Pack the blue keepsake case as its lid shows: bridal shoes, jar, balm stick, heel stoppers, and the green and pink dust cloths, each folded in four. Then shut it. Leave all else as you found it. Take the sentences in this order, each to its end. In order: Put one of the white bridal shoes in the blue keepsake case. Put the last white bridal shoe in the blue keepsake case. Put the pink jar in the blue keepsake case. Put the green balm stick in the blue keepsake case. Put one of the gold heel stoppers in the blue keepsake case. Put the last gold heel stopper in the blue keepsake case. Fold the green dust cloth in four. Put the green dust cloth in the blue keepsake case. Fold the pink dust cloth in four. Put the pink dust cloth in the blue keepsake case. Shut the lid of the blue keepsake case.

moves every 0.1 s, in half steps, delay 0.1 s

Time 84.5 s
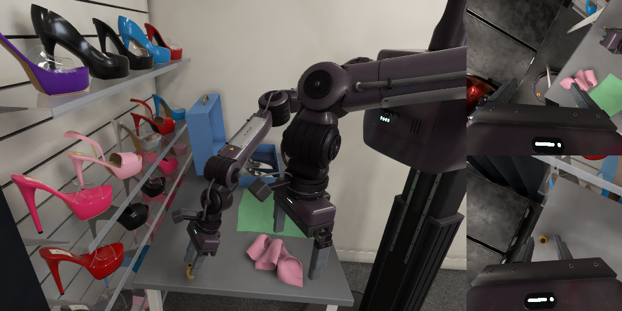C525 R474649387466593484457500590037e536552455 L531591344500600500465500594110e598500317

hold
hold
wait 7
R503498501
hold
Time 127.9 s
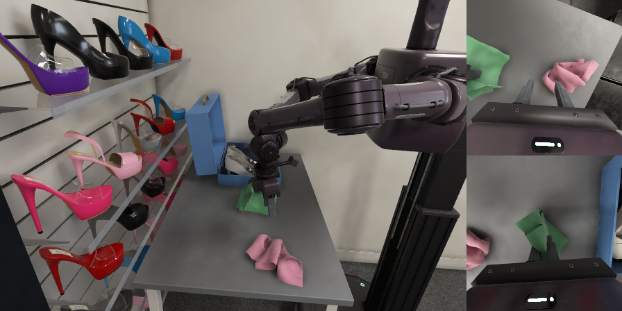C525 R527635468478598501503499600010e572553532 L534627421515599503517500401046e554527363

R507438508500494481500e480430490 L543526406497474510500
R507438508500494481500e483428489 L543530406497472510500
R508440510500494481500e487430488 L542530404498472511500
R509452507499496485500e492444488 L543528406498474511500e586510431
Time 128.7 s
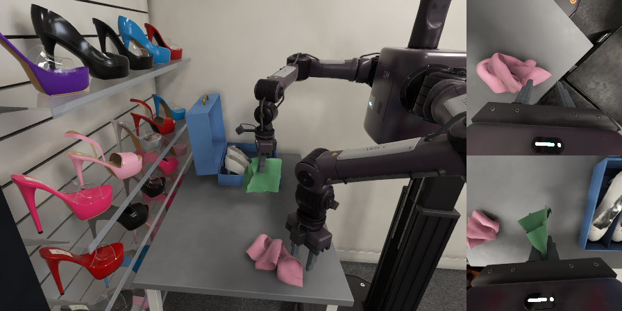C525 R529616470498600500497500600010e568529531 L551639382499600504552504415046e589531330

hold
R501498502
L501498502
hold
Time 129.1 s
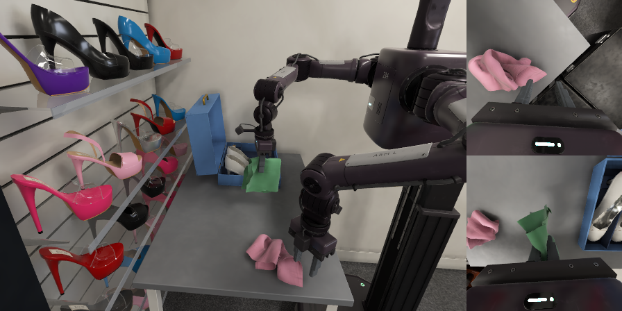C525 R529616470499600500497500600010e568530531 L551640380498600503554504416046e593532328

hold
hold
R503500503 L501498504
hold
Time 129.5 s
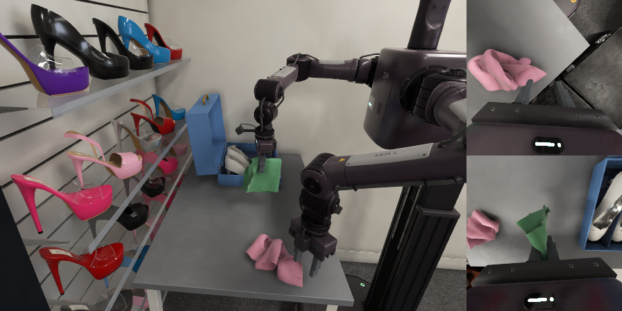C525 R529616470498600500497500600010e568530530 L551640380498600503554504416046e593532328

R503498503
hold
hold
hold
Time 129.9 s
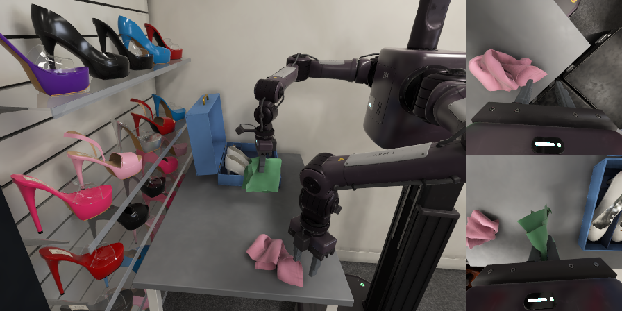C525 R529616470499600500497500600010e568530531 L551640380498600503554504416046e593532328

hold
hold
hold
hold
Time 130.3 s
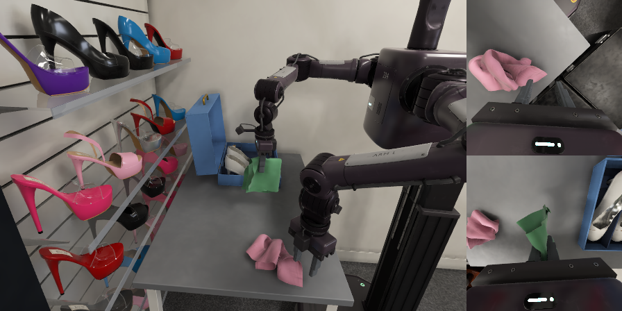C525 R529616470499600500497500600010e568530531 L551640380498600503554504416046e593532328

hold
hold
hold
hold
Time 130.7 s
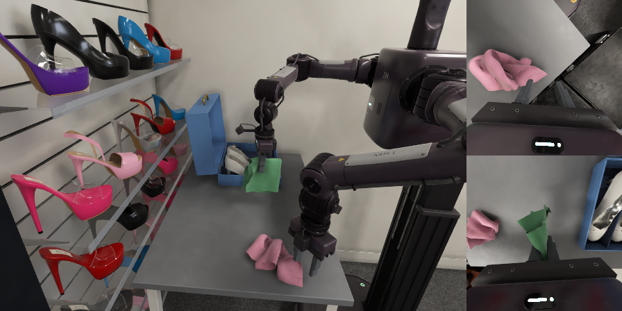C525 R529616470499600500497500600010e568530531 L551640380498600503554504416046e593532328

hold
hold
hold
hold
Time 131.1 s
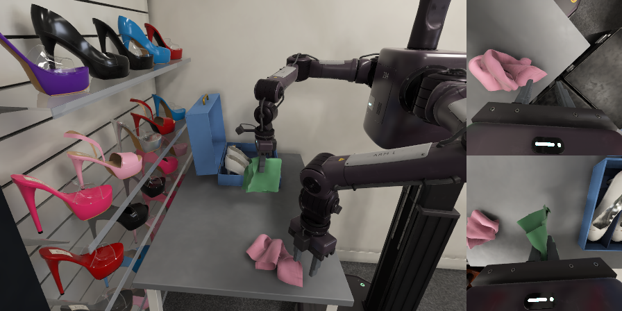C525 R529616470499600500497500600010e568530531 L551640380498600503554504416046e593532328

hold
hold
hold
R512496517500492500500e504484511
R525494536500484500500e511466530
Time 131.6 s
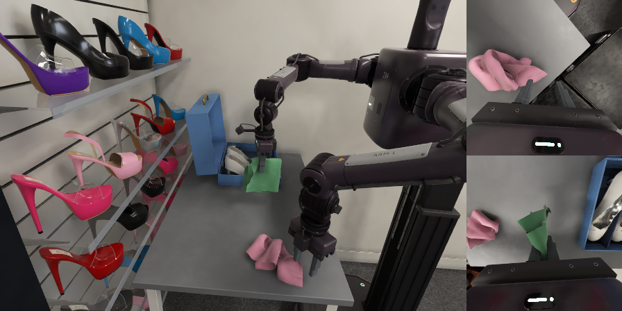C525 R529616470499600500497500600010e568530531 L551640380498600503554504416046e593532328

R540492558500476500500e521446548
R550490575500468500500e532436559
R555490582499466498500e539456569
R554488580499466498500e544476569
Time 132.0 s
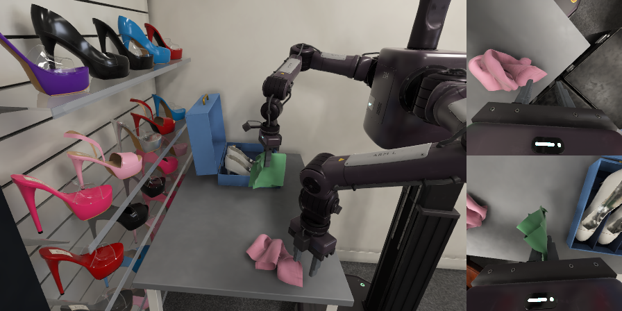C525 R536614481498600500479499598008e573519541 L551640380498600503554504416046e593532328

R552492579500466500500e551482571
R549494578500466500500
R549494578500466500500
R551496577500468500500
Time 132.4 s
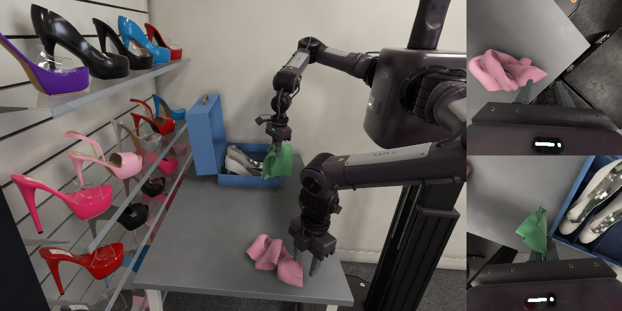C525 R547613499498600499454500589008e584514557 L551640380498600503554504416046e593532328

R551500577500468500500
R549502578502470499500
R547504577502470499500
R546506575500470500500
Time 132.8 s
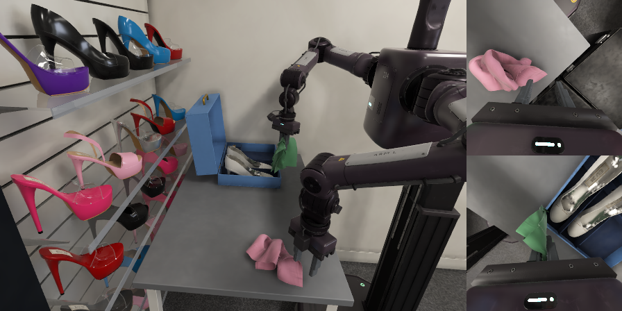C525 R558613516499600499434500575008e600515571 L551640380498600503554504416046e593532328

R545508573499472498500
R545508573502472499500
R541508574502472499500
R539510573499472498500
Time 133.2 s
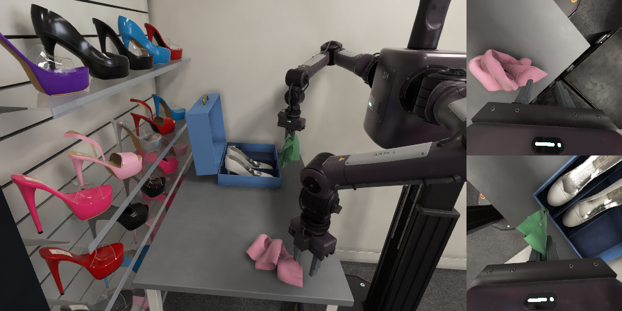C525 R567614532499600499419500559008e618519580 L551640380498600503554504416046e593532328

R534510571499472498500
R530512572499472498500
R526512572501474497500
R521514571501474497500
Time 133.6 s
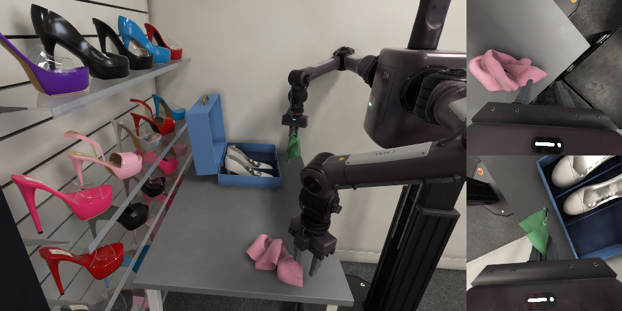C525 R575617548501600498409502541008e635525584 L551639381498600503554504416046e593532328

R517514570501474496500
R514516569499476496500
R514516569499476496500
R513514567501476496500
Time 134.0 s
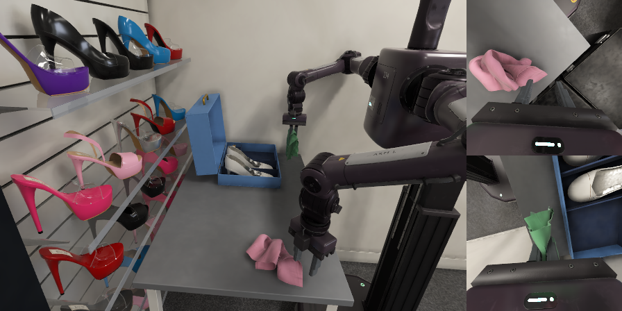C525 R578620563504600498403504523008e643529584 L551639381498600503554503416046e593532329

R511510554501480497500
R509508537499486498500
R506504517
hold
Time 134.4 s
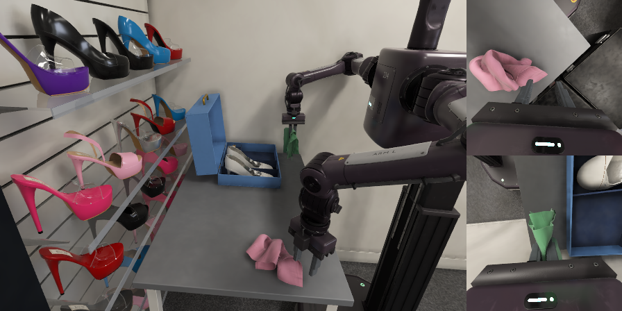C525 R581623575507600498401507508008e645530584 L551639381498600503554503416046e593532329

R502498499
hold
hold
hold
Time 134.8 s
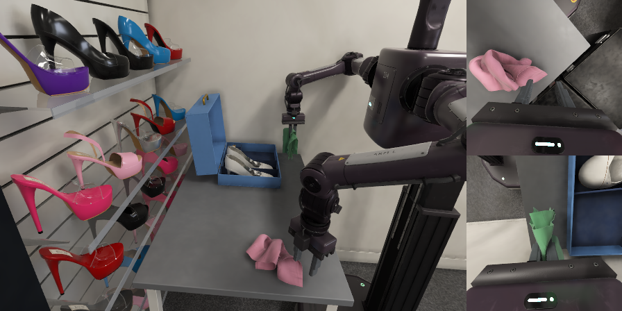C525 R581623576507600498401507508008e645530584 L551639381498600503554503416046e593532329

hold
hold
R489502500501500496500
R475506501500500489500
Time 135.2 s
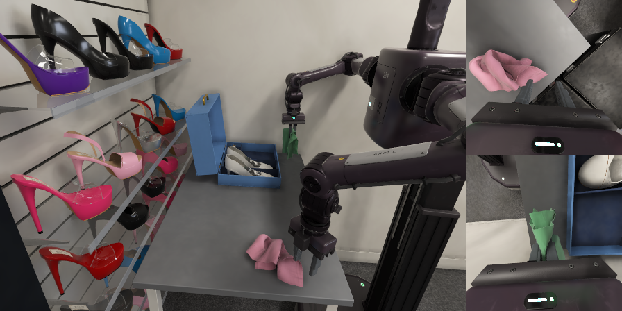C525 R581623576507600498401507508008e645530584 L551639381498600503554503416046e593532329

R458514502500500483500
R448518504499500479500
R446522504499500479500
R448526504498500484500
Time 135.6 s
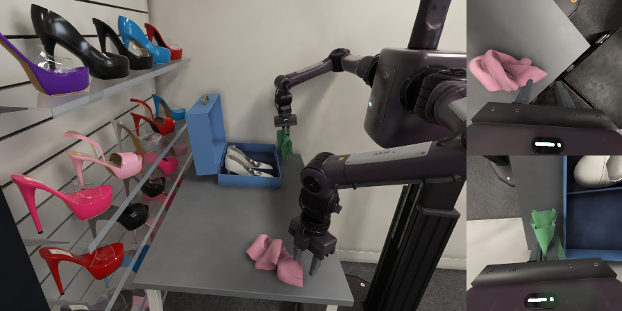C525 R572626577519598497402519508008e625526583 L551639381498600503554503416046e593532329

R449532501498500488500
R452536502499500492500
R452536502501500496500
R448536504501500497500
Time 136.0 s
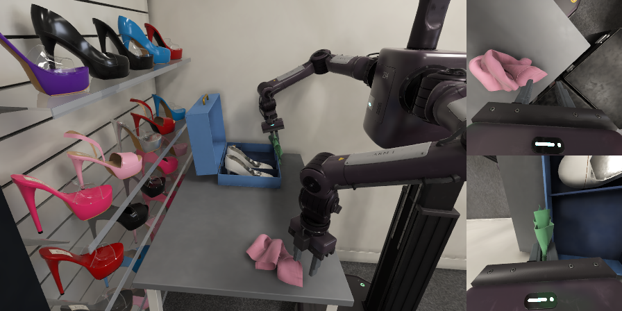C525 R560634577529596496405529508008e603528575 L551639381498600503554503416046e593532328

R446536504
R448536504
R451534505500500506500
R453532504501500510500
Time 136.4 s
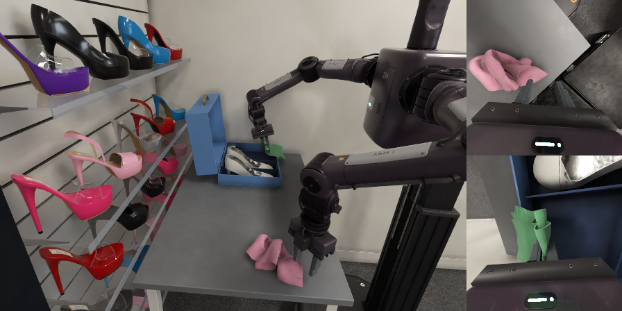C525 R548642578531595496405531508008e589536564 L551640381498600503554503416046e593532328

R457532505502500512500
R459530504501500515500
R467524503502500512500
R477516502501500508513
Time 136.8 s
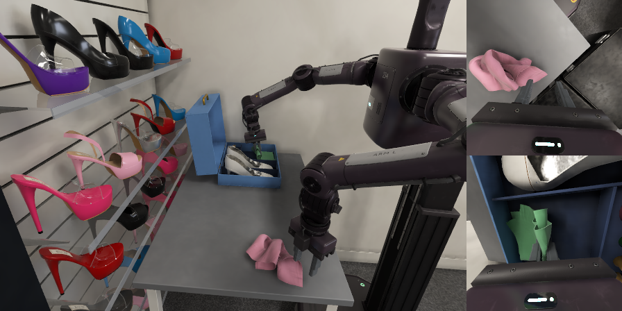C525 R538649579523597497403523508008e583544556 L551640380498600503554503416046e593532328

R489506500
hold
L502498499
R503498501501500502500
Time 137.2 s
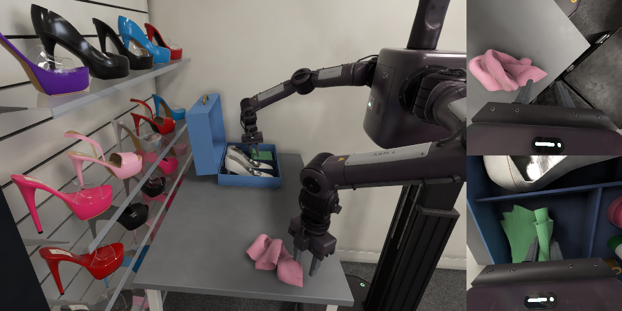C525 R534652579519598497402520508021e581546553 L551640380498600503554503416046e593532328

R494498502501500504500
R485494501501500508500
R477486500500500513500
R473474501500500513500
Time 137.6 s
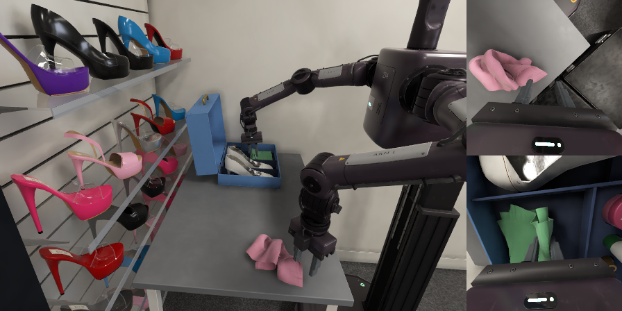C525 R532652580516599497402517508021e582546554 L551639380498600503554503416046e593532328

R483448500501500508500
R496424499
R502412499501500502500
R504416499501500502500
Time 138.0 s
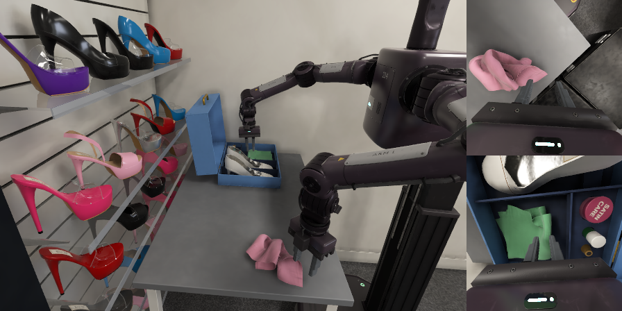C525 R527641580510599498401510508021e585538560 L551639380498600503554503416046e593532328

R504432499
R504452501
R502476499498500501500
R502492499
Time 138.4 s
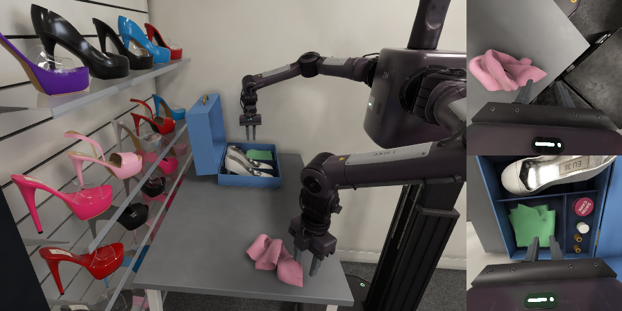C525 R528626580509600499401509508021e589529565 L551639380498600503554503416046e593532328

hold
hold
R514510491501502502480
R525522480501504504500
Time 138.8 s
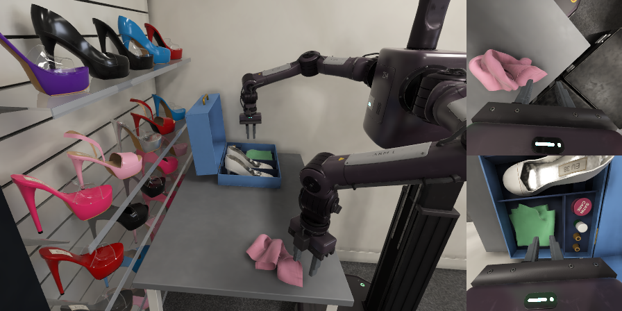C525 R527625580509600498401509508021e589529565 L551639380498600503554503416046e593532328

R539536471502504506500e535504532
R549544464503506508500
R553548458503508508500
R550550457501508508500
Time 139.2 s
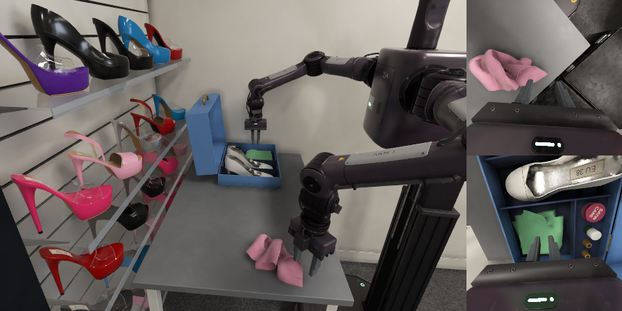C525 R535633574505600499401505511008e598530572 L551639380498600503554503416046e593532328

R538556463500506506500
R529560473501506504500
R517560483501504502500
R509556490
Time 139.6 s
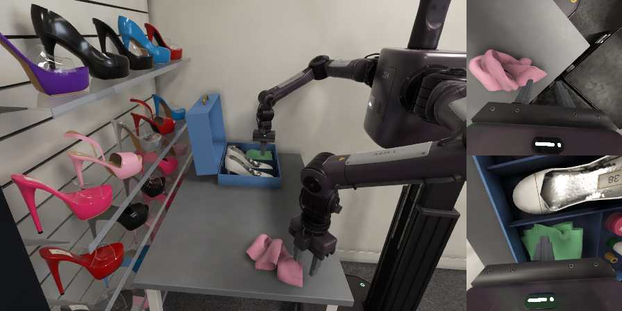C525 R543645566500600501401500517000e604535575 L551639380498600503554503416046e593532328

R505540496500502500500
R504522499
R508508499500496500500
R513502502498492501500
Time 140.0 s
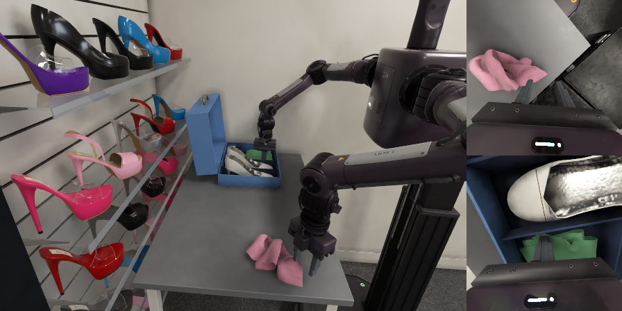C525 R544655565500600501402500518000e603539574 L551639380498600503554503416046e593532328

R521504505498486501500
R527502505500482500500e511490507
R532502506500482500500
R530502506499482498500
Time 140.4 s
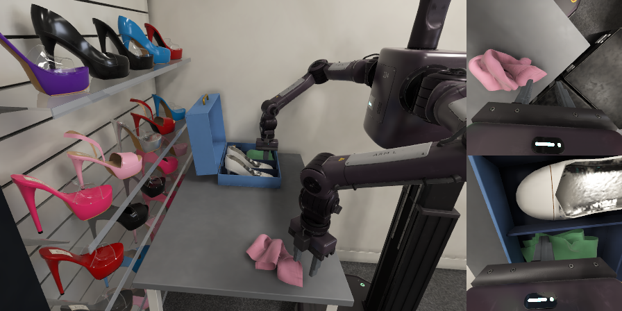C525 R547655565499600500400499509000e605538575 L551639380498600503554504416046e593532328

R525502506499486498500
R521500505500490500500
R514490503
R503476503501500497520
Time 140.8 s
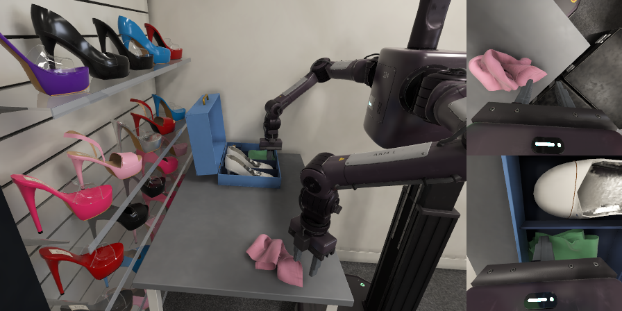C525 R552655566499600500400499498000e608537577 L551639380498600503554503416046e593532328

R493454505501504497500
R485436505499506498500
R479428507499508496500
R474424509499510496500
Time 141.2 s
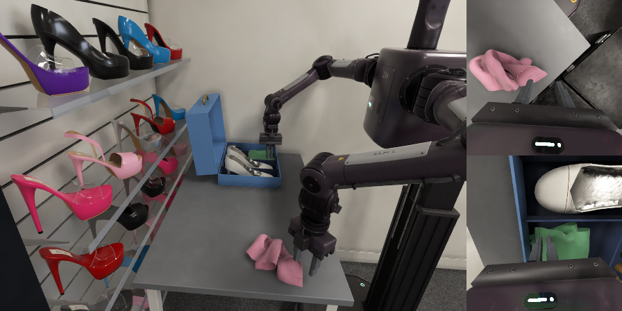C525 R550646568501600500400501501015e610533578 L551639380498600503554503416046e593532328

R472424512501512496500e480470490 Le494500502
R472428510501510496500
R477442508501508496500
R487460505499506496500
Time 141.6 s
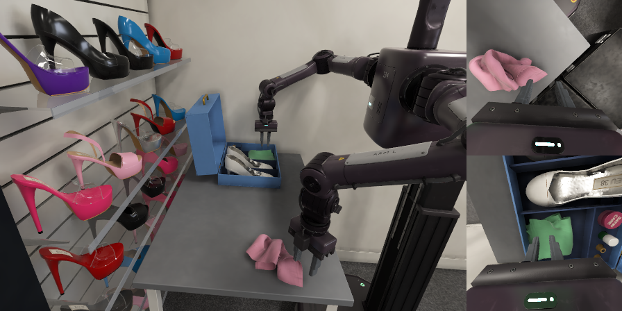C525 R544630570504600500400504508020e608527577 L551639380498600503554503416046e593532328

R494478502
hold
hold
hold
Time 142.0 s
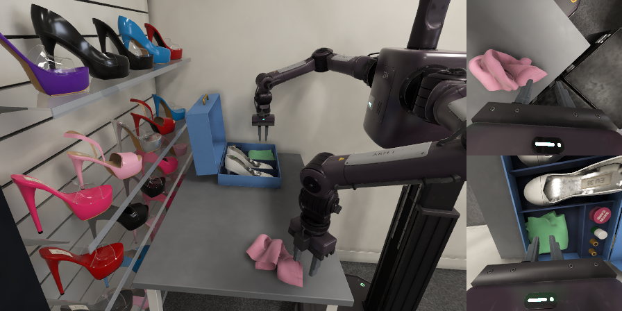C525 R542624570505600499401505511020e606526576 L551639380498600503554503416046e593532328

hold
hold
R500500500
hold
R502500499
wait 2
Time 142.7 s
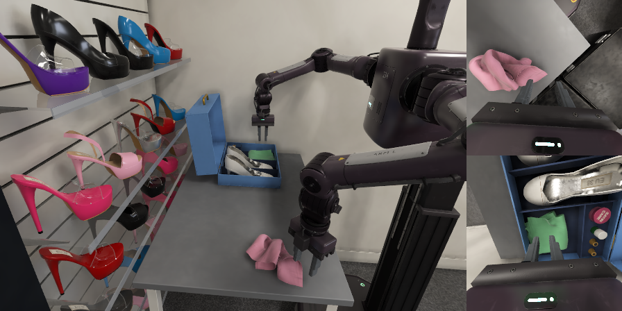C525 R542625570505600499401505511020e606526576 L551639380498600503554503416046e593532328

R500490487496504501516 L502512499500502500500
R496482472491508505500 L502526499500504500500
R492470454484514508500 L502546499500506500500
R491462439477518508500 L500560500501508502500
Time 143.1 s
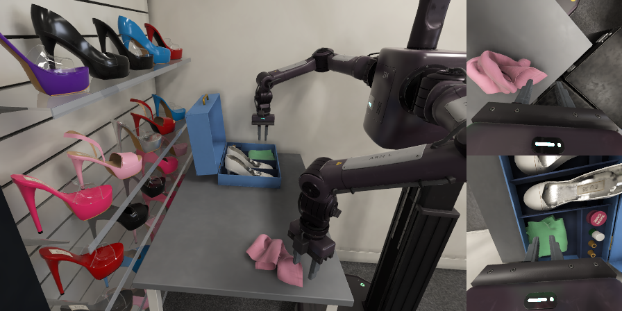C525 R541622566503600494401504515020e607526577 L551644380498600503552503415046e592533329

R489458434476518509500 L500558500
R488458432476518511500 L501546497500502500500
R489458434476520511500 L502530499500502500500
R490460436476518509500 L503516501501502502460e495512504
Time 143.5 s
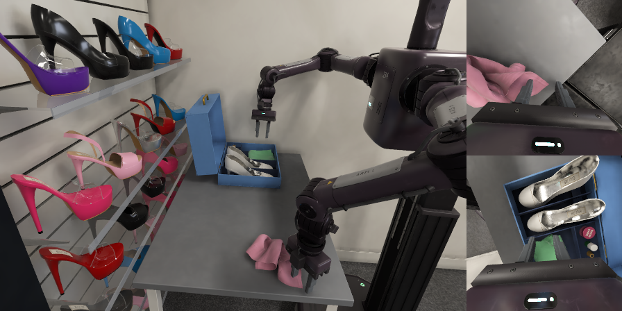C525 R538613552494597477404500529036e613526579 L551655380499600503549503413046e586536332

R493468450481514507500 L502506499501500502460e499510503
R494476466487510507500e510496503 L502502499500500500460e497508503
R498488482492506503500 Le495506504
L503502497498500501462
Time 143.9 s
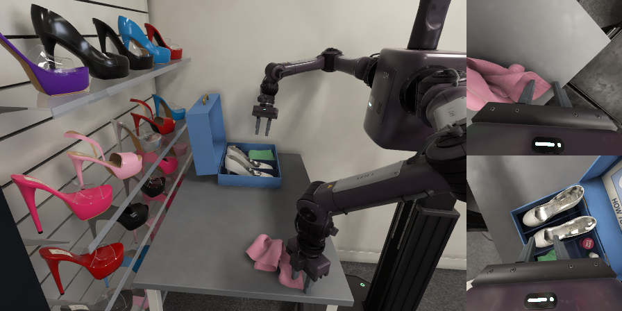C525 R536607542486593466407500538036e617526581 L551657381498600504549504413031e585538332

L503502497
L503502497499500498500
hold
hold
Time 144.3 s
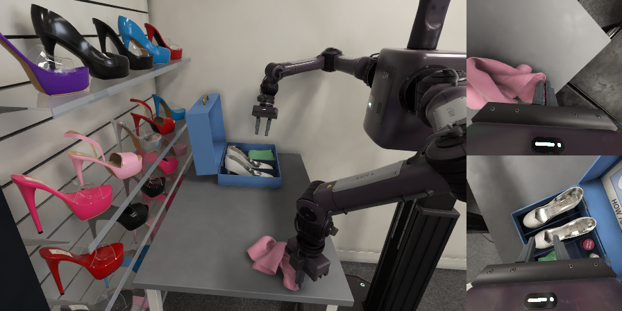C525 R536607542486593466408500538036e617526581 L551656381498600504549504413002e586538332

L503484497
L504460499
L499432509
L492414520
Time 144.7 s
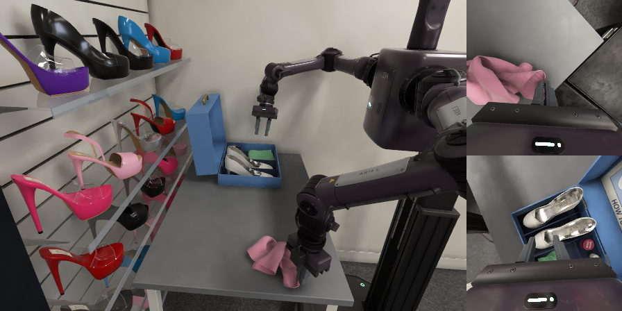C525 R536607542486593466408500538036e617526581 L551651381498600503549504413002e588536331

L488404532497500499500
L483402540497502499500
L480402545497502499500e465478515
L480402545497502499500e458476519
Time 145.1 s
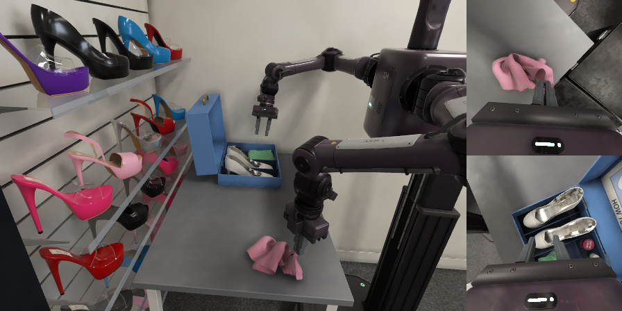C525 R536607542486593466408500538036e617526581 L547630388498600502548503412002e589533330

L480402545497502499500e457470524
L482404545499502498500e454458531
L482406545499502498500e453444536
L482408545497502499500e457430539
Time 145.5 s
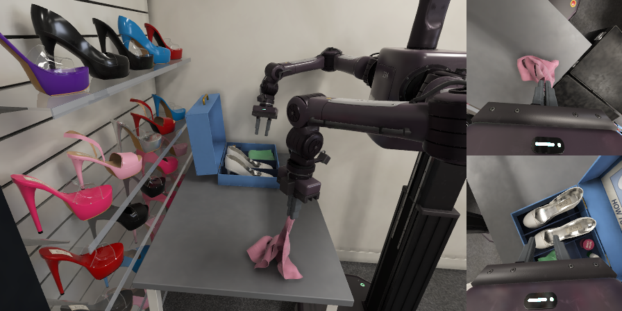C525 R536607542486593466408500538036e617526581 L543609398499600501547502412002e581526335

L480412545e462424543
R501498497 L478414546499502498500e471416549
R497500486499500503500 L480418545e480412552
R492502473495502504500 L480420545500502500500e490410555
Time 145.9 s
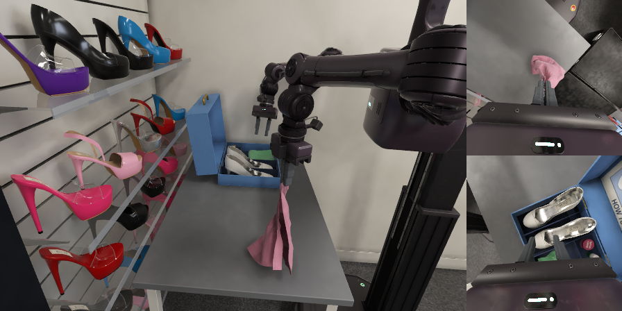C525 R536607542486593466408500538036e617526581 L538590408500600500546500411002e573509343

R487506458492502503500 L480424545e496414559
R480508445491502503500 L479426548500502500500e498422560
R478508438491504505500 L478426546e500434559
R478508438491504505500 L478428546500502500500
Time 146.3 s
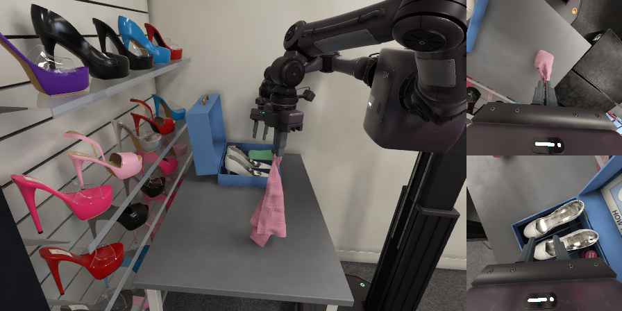C525 R532609532483590461408500540036e614527580 L533573419500600500544500410002e573491355

R480510437491502505500 L478442544
R478508438489502506500 L477462542
R480508437489504506500 L474490541502502499500
R478508440491504505500 L472514540
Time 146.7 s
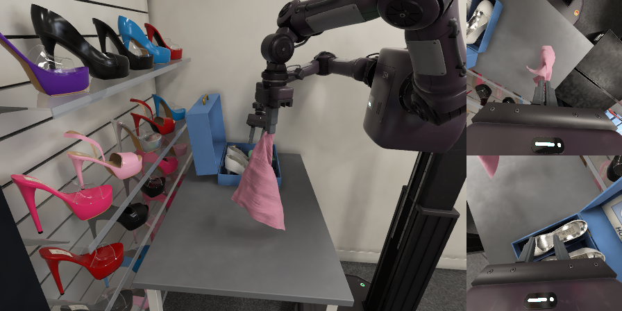C525 R526611519479586455409499542036e609530578 L527563429500600499544500410002e571483366

R478508438491504505500 L470532536
R478510438491504503500 L470542534
R478510440491502505500 L470544534
R478508438489502506500e467514480 L470540536
